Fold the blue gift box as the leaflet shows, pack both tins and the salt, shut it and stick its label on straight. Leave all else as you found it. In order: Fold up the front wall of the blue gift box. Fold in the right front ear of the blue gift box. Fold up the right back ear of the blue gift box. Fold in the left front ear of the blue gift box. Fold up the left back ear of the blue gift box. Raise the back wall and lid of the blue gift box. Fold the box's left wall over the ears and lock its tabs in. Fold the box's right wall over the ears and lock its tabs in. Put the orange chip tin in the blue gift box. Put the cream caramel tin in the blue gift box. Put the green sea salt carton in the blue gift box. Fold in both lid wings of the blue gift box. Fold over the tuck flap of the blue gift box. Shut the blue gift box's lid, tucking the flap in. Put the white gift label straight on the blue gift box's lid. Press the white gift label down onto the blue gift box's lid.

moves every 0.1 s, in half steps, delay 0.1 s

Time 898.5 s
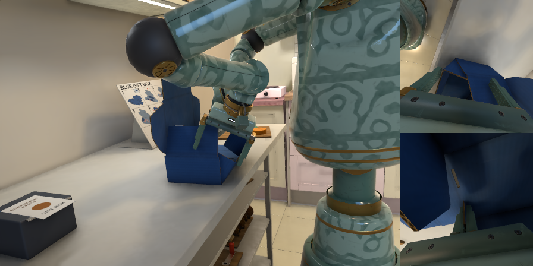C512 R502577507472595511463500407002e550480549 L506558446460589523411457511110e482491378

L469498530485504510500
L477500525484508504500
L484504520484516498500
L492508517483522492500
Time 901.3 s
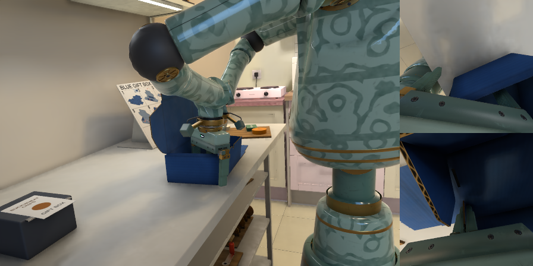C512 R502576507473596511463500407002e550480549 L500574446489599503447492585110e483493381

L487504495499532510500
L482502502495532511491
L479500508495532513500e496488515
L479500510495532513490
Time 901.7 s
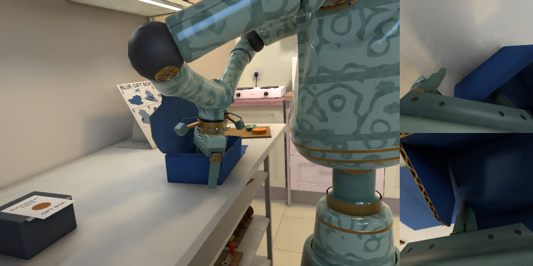C512 R502576507473596511463500407002e550480549 L496574445482598506474489596092e483492380

L479500510495532513500
L481500508495532513491
L481498510495534513500
L481498510495534513491
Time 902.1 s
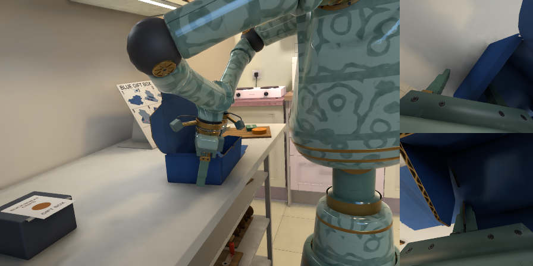C512 R502576507473596511463500407002e550480549 L493574448474596508501492600073e482490382

L479500512495532513500
L479502514493530513491
L480500518494530515500
L482500518494530515495
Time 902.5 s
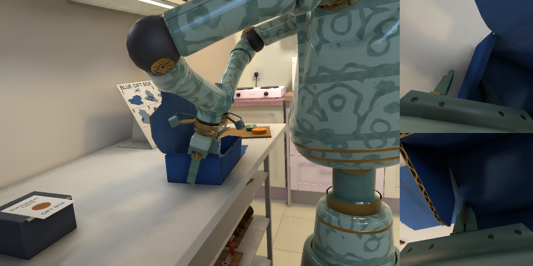C512 R502576507473596511463500407002e550480549 L489574450468594511523496597055e482489384

L487504511495518509500
L492506505498506502478
L494504501
L496502498500498500471
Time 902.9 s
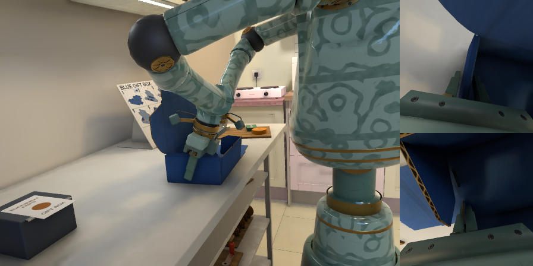C512 R502576507473596511463500407002e550480549 L487574452465593513535500594029e482489386

L496498496
L500496500
L498494500
hold
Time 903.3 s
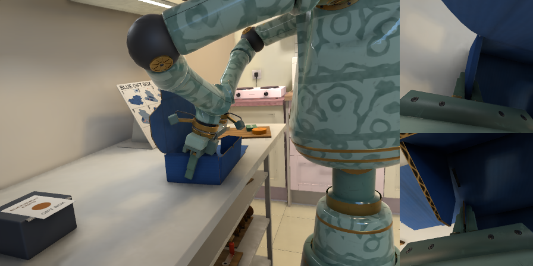C512 R502576507473596511463500407002e550480549 L487574452465593512534501594008e481488386

hold
L498496502
hold
hold
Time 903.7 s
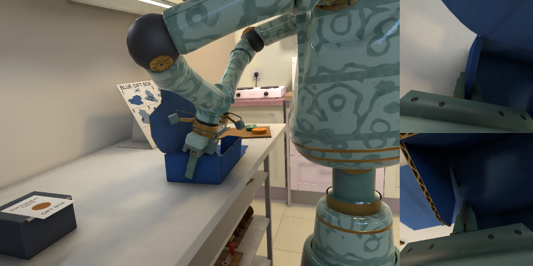C512 R502576507473596510463499407002e550480549 L487573452465593511534501594008e481488386

L498506502504498502508
L498518500
L498528498502498502508
L498540496
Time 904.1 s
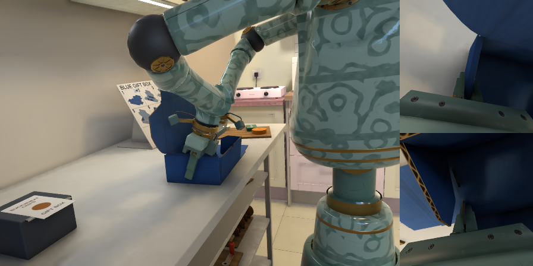C512 R502576507473596511463500407002e550480549 L487574452465593513534500594009e482489386

L498540496500500500508
hold
L496526498
L496518500
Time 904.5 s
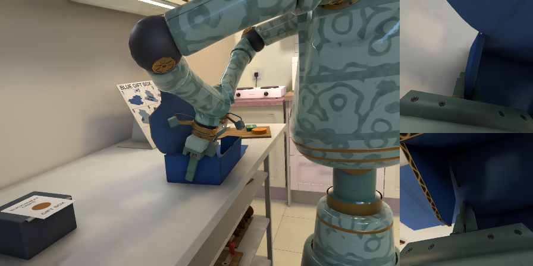C512 R502576507473596511463500407002e550480549 L487575451467594512534500594009e482489386

L496516500
hold
hold
L496522500
L496530500
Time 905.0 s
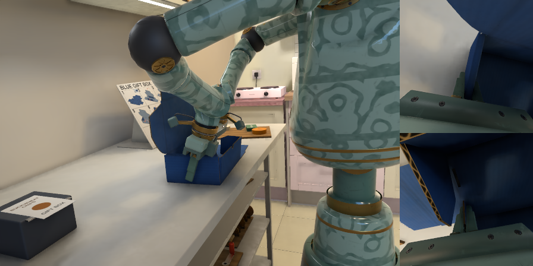C512 R502576507473596511463500407002e550480549 L487575451467594512534500594009e482489386

L496536500
L494542501
L494542501
hold
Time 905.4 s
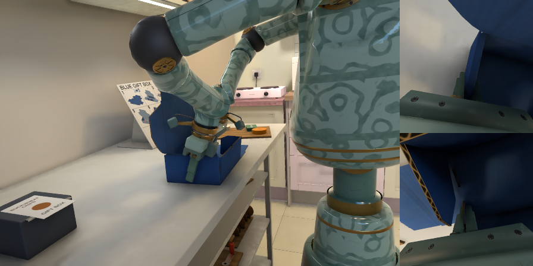C512 R502576507473596511463500407002e550480549 L488576451468594511534500594009e482490386

hold
hold
hold
L492540497503500510509
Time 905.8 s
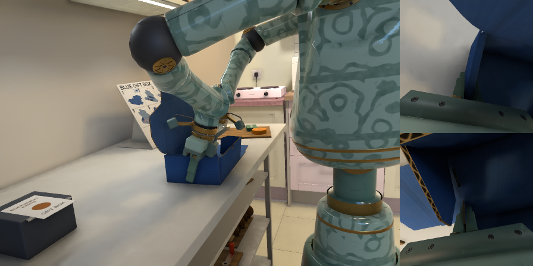C512 R502576507473596511463500407002e550480549 L488576451469594511534500594009e482490386

L491540495
L491540493
L489540491
L489540489
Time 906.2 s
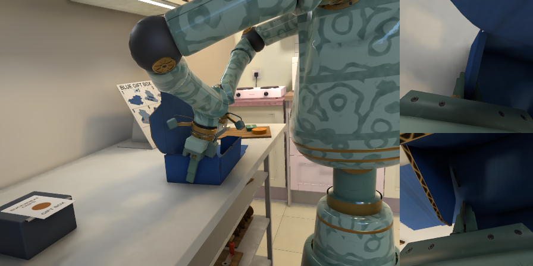C512 R502576507473596511463500407002e550480549 L488576451470595511533500594009e482489386

hold
hold
hold
hold
L489540491502500514500
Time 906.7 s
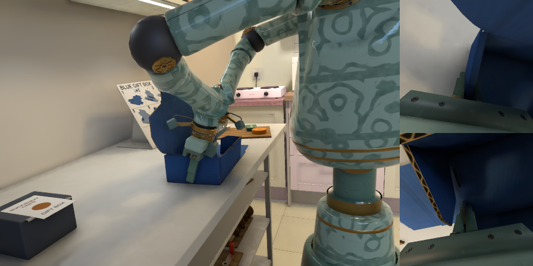C512 R502576507473596511463500407002e550480549 L488576451470595511533500594009e482489386

L489540491498500514510
L489542491496500517507
L489540493494500517500
hold
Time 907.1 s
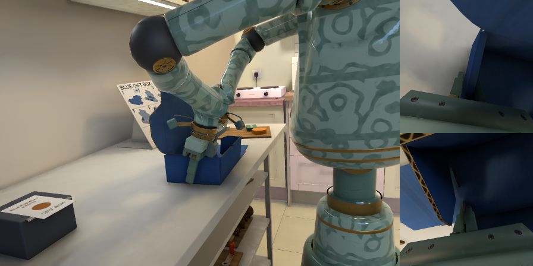C512 R502576507473596511463500407002e550480549 L488576451470595508534503594016e482489387

hold
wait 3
L489542495
L489544495500500518497
hold
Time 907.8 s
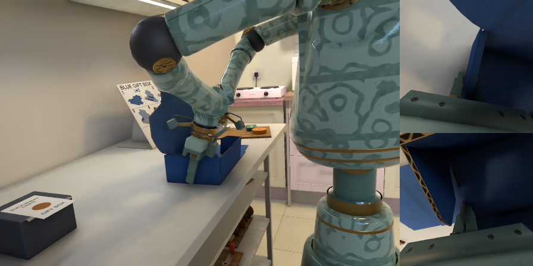C512 R502576507473596511463500407002e550480549 L488577451470595508534503594015e482489387

L487544495500498518497
hold
L487544493498498518497
hold
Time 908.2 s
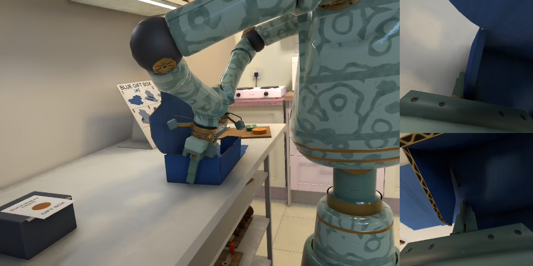C512 R502576507473596511463500407002e550480549 L488577451470595508535503594011e482490387

hold
hold
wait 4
L488524499504498516500
L490508503510498515500
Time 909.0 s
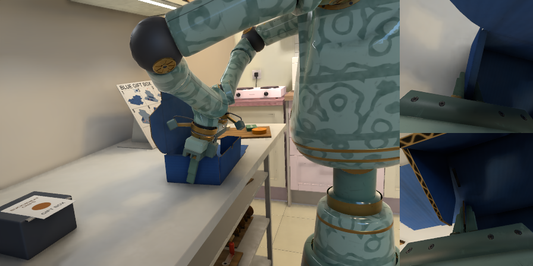C512 R502576507473596511463500407002e550480549 L488577451471595509534501594009e482490387

L490504503508500515500
hold
L490506505
hold
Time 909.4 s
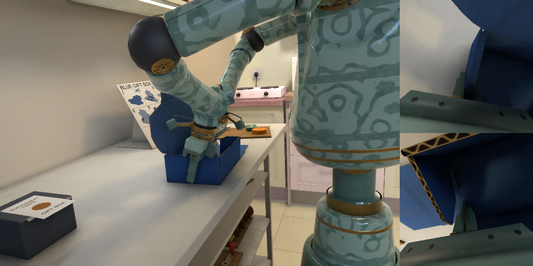C512 R502576507473596511463500407002e550480549 L488576451470595511534500594009e482490386

hold
R498500502500500500500
hold
hold
hold
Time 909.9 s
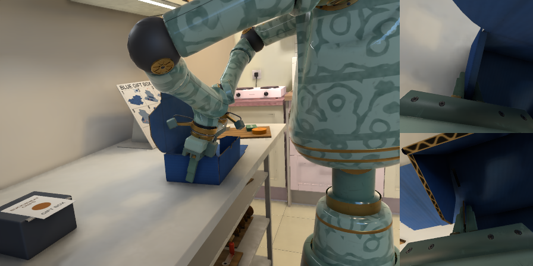C512 R501576508472595511462500407002e550480549 L487576452469594511534500594009e482490386

R500500500500500500500
hold
hold
hold
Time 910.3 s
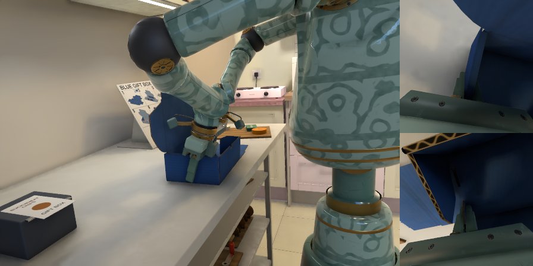C512 R501576508472595512462500407002e550480549 L487576452468594511534500594009e482490386

hold
R500502500500500500532 L494512501503500510495
R502496498500498498500 L494514499503500510495
R510470495497496492500 L494516499
R517438490495496489500 L494516499503498508500
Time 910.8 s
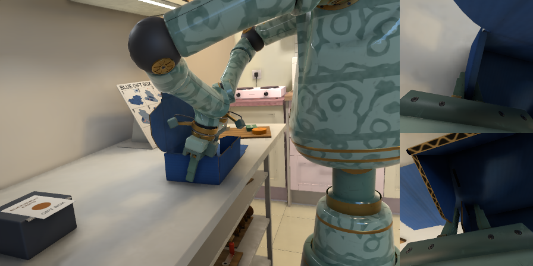C512 R502574507473596511463500407034e550479549 L487576452468594512534500594009e482490386

R521414488495496489500
R521408494495496489500
R527436525485496492500
R533476559475498495495
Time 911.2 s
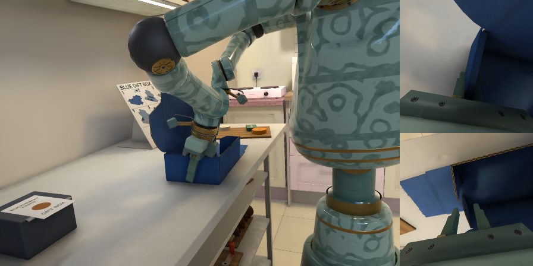C512 R508556508481598503466496406034e556465557 L487576452469594512534500594009e482490386

R537500576472498497500
R535510579472498499491
R530520575474498499500
R528526575476496499491
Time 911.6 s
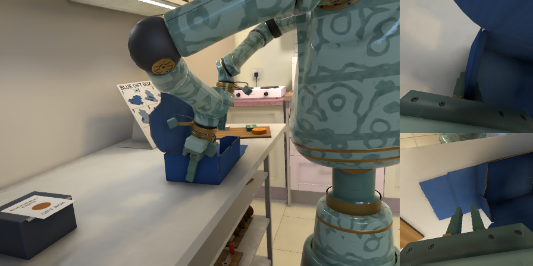C512 R515558524482597482467477409020e578468568 L487576452468594511534500594009e482490386

R531530577476496499500
R531530577476496499489
R530528575476496499500
R526532570476496499500 L494514501505500510500
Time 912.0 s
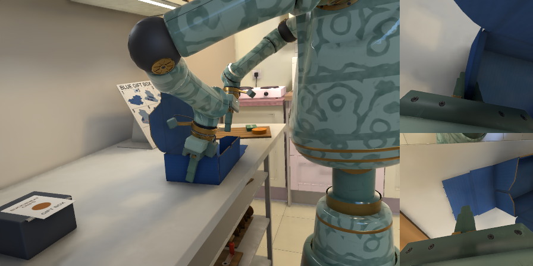C512 R522564541483592463469460414000e592474571 L487576452469594511534500594009e482490386

R517552546484496500500 L494514499513500507500
R506568515494498499500 L494514499521498504500
R492550481e475522491 L494514499517498504500
R486514461500500500500e475504495
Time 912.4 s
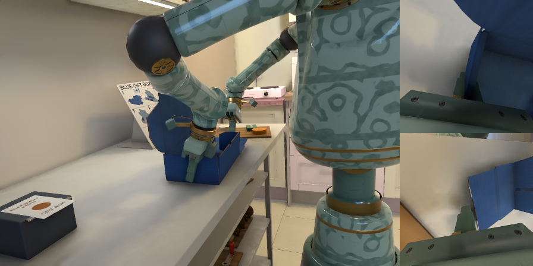C512 R524575545484588456470453417000e590481570 L487576452471594519534491594009e482490381

R489462469e498476504
R492424481e515460510
R489418469e511460509 L496514500495500513500
R481428454502500500520e496462504 L496516500485500514500
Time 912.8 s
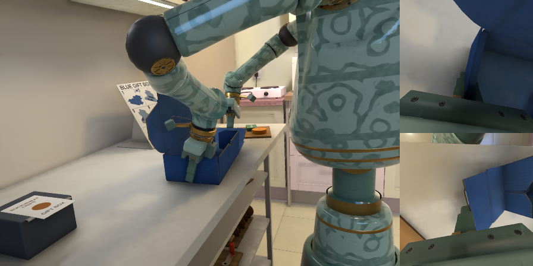C512 R522563539484589456470453417000e591474571 L487576452470594517533493594009e482490382

R480440448512502501500 L496516500489500513500
R480448446523504504537
R479452440530504503500
R477456436532504500520
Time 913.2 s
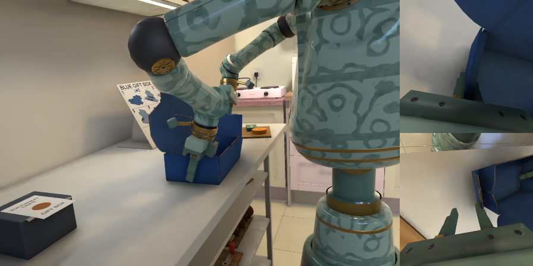C512 R518551527482594471468467411040e586465571 L487576452468594512534500594009e482490386

R475468434532504500500
R475484434534504502510
R478494442531504505500
R480504448527502505500
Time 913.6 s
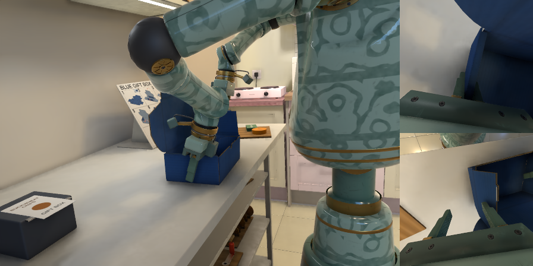C512 R513546514480598496466489407070e567458563 L487576452468594512534500594009e482490386

R483520454521502504500
R483532456514500502500
R486544465509500505500
R491550475505500508500
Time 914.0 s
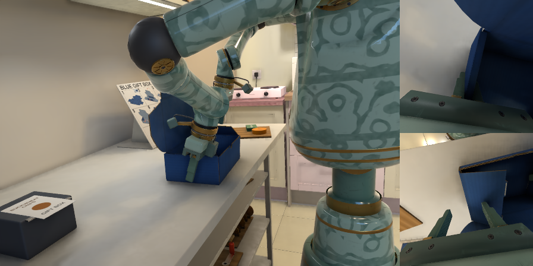C512 R510551506477597508466500406070e555459556 L487576452468594512534499594009e482490386

R496556486503500508500
R500558496503500508500 L496514498503500510500
R502558502503500508500
R500556504503500508492e512564503
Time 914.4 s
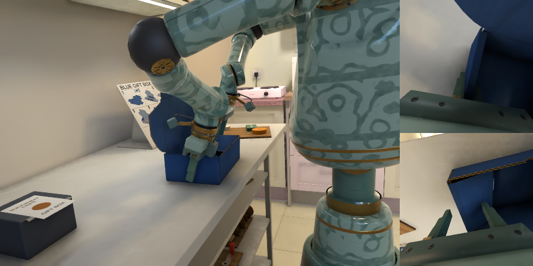C512 R509563503470595511466500406070e551468552 L487576452468594511534500594009e482490386

R496552504503500508500
R495544507503500508480
R495530507
R499514506500500500478
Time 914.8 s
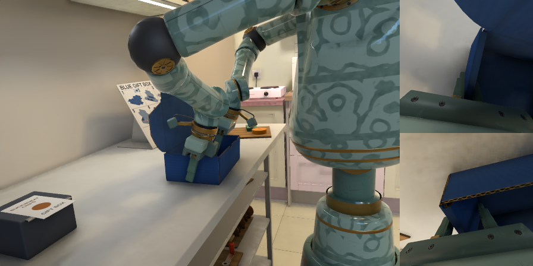C512 R508573504465593512466500406050e552480551 L487576452468594511534500594009e482490386

hold
R501500506502502500471
R501496508
R500494496
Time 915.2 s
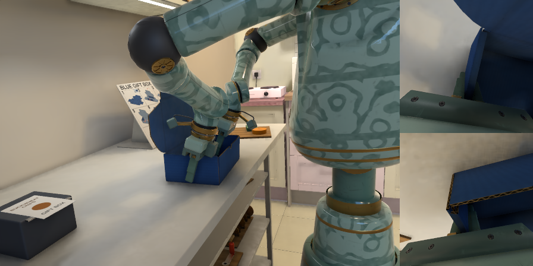C512 R508573505465593513465500406009e553481552 L487576451468594511534500594009e482490386

R498494496 L496514502
R498494496
hold
hold
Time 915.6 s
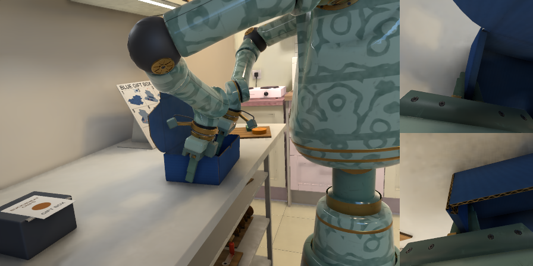C512 R508573505465593514465501406008e553480552 L487576451468594512534500594009e482490385

hold
R500508496498498500509
R500518498500498500500
R500524502504498498500
R502530504506500497509
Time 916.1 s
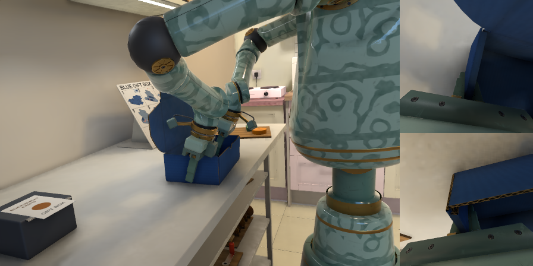C512 R508574505465593514466501406010e553481552 L487576451469594511534500594009e482490386

R505532506508500497500
R505532506510500497500
R503532508e494528487
Re497528488
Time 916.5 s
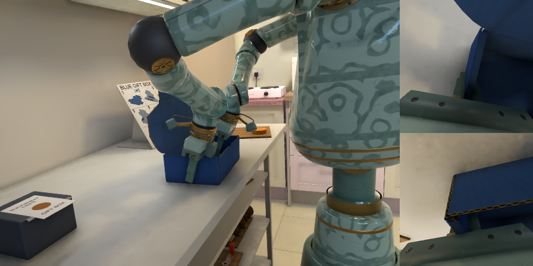C512 R508576505467593514467503406010e553482551 L487576451470595511534500594009e482489386

hold
hold
R503530506508502501520 L496512502506500513521
hold
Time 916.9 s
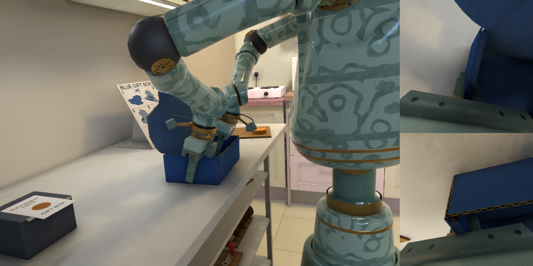C512 R508576505467593514467503406011e553483551 L487576451470595511534500594009e482490386

hold
R501528506
R499504506506504503500 L502492498
R496460504504510502500 L509450493
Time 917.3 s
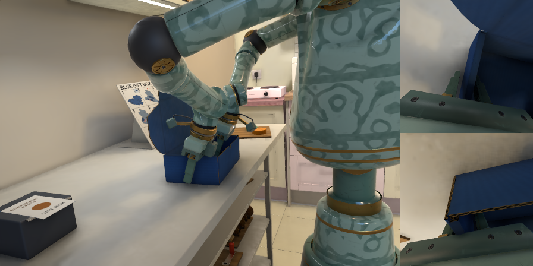C512 R509576506469594515467504406030e552482551 L487576452468594512534499594030e482489385

R492418505502516504500 L515410494
R498400504498516500500 L519394492
R510414515498514498520e512432521 L509404473502492502500
R524434532496514496500e529446529 L488424443508478497500
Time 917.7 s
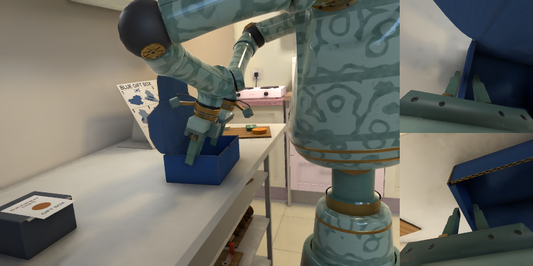C512 R508562506471594518458504409030e553474553 L490560451465593513534499594030e479481383

R540460550496514496540e553466542 L475440422511468495500
R556482566496514496500 L472442415511464495500
R567496579495514494513 L479454434517450494500
R570504585495514494500 L493478469529422489500
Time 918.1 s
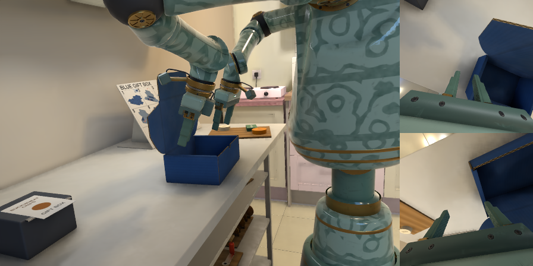C512 R518552519475595517448502415093e570466565 L484543434465593513509489599030e481470360

R566508585496514496500 L499496494535404486500
R564512586496514496500e616516533 L500502500537400486500
R564512586497514494500 L500502500539400486500
R564512586497514494500 L502500498539400486500
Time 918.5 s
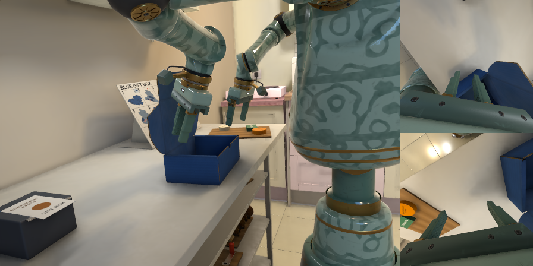C512 R532554538480597516440500420093e594468572 L484542432465593513442467575030e482472358

R564512586496514496500 L500500498539400486500
R564512586496514496500 L500500500537400486500
R564512586497514494500 L500500500537400486500
R564512586497514494500 L500500500539400486500
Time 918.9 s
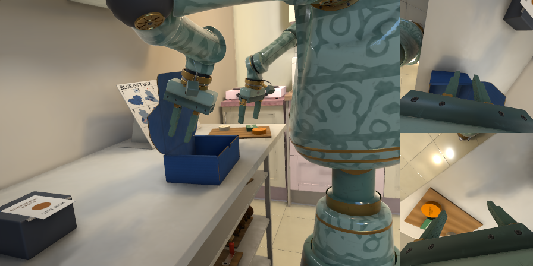C512 R544556554484598514433500426093e612468572 L484542432465593513408463514030e483474358

R564512586496514496500 L500500498539400486500
R564512586496514496500 L500500498539400486500e502504498
R549508565498512496500 L502500500539400486500
R524504532 L502500500539400486500
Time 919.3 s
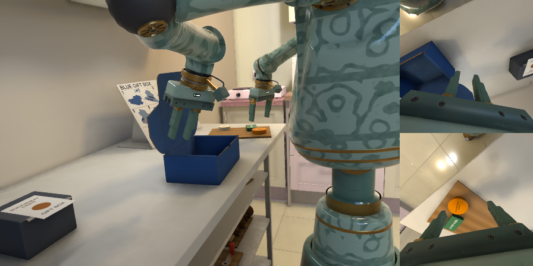C512 R560559575489599512424499435093e630469569 L484542432465593513431483430030e483477357

L500502500539400486500
L500500498539400486500
L500500500531424489500
L502500500516464496500
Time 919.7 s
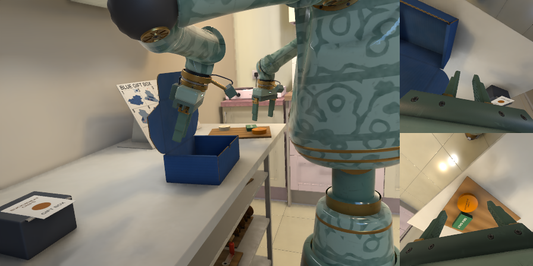C512 R561560577490599512423500436093e630469568 L484542432465593513496512401030e484479356

L500500500504490500500
L500500500
hold
hold
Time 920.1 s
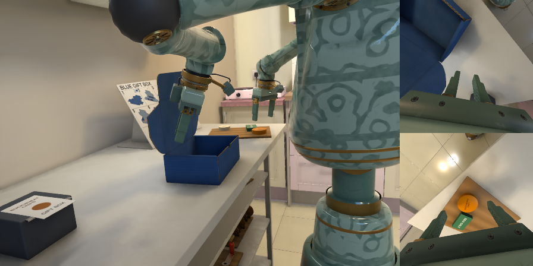C512 R561560577490599512423500436093e630469568 L484542432465593513506516401030e484479356

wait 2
R502500500 L502498498
L504498498
L502500498
R502498498
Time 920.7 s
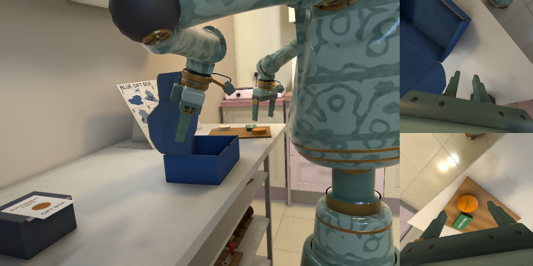C512 R562560577490599512423500436093e630469568 L484542432465593513506516401030e484479356

hold
R498504502500500500497
R491524509
R483542514500500500496
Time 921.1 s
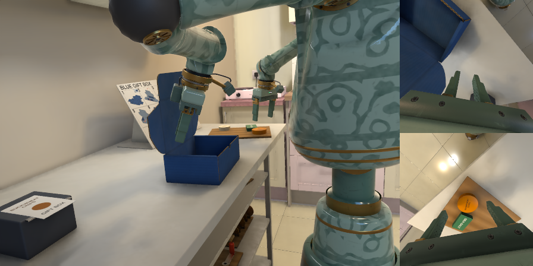C512 R561561577490599512423500436090e630469569 L484542432465593513506516401030e484479356

R483548514
R487546511500500500496
R495542507
R500534502
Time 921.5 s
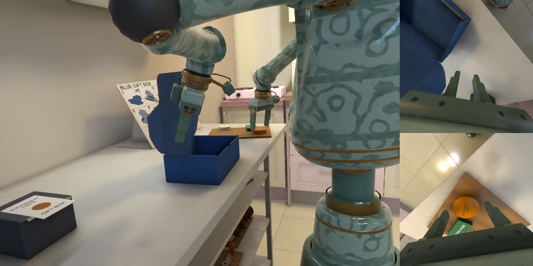C512 R558572580490599512423500436082e619471571 L484542432465593513506516401030e484479356

R500518500
R500506498
hold
R500498500500500500474
